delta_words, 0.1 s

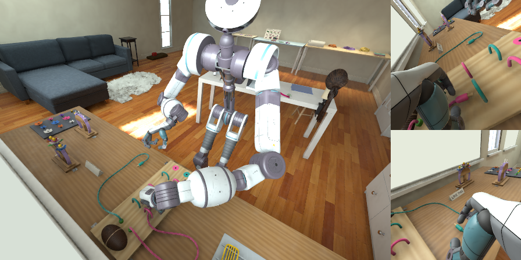R -195 696 758, -6 79 -61, -99 1 10, 23, tips 24 28 133, 25 89 135, 9 54 93. L -151 776 455, 0 100 1, 83 0 -56, 15, tips 24 -33 133, 26 -83 135, 9 -54 92. Base. Camera 813, 3 59 81, 100 -5 0

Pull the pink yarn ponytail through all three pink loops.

R right 0 open 1t500500500i500500500m500500500 L down 1 away 1 cw 1 close 1t500499500i500501500m500500500 B500500500
